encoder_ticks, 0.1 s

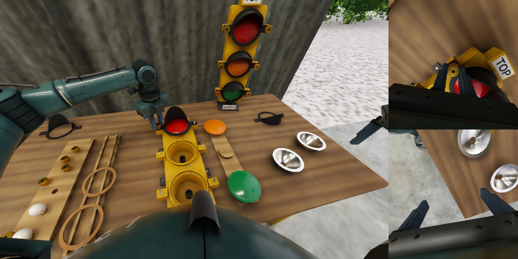R joints 136 95 -118 116 -85 108 -70, 321 -448 1026, 0 0 -100, 100 5 0, 110. L joints 88 37 -86 90 89 -93 -74, 505 176 948, 0 0 -100, 81 -59 0, 23. Torso joints 375. Base. Head 3 44. Camera 111 4 1307, 72 4 -69, 5 -100 0
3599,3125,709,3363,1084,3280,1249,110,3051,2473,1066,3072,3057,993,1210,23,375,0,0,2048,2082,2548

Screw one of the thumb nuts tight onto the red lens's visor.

3598,3125,708,3364,1083,3279,1249,110,3053,2476,1062,3069,3062,999,887,0,376,0,0,2048,2082,2547
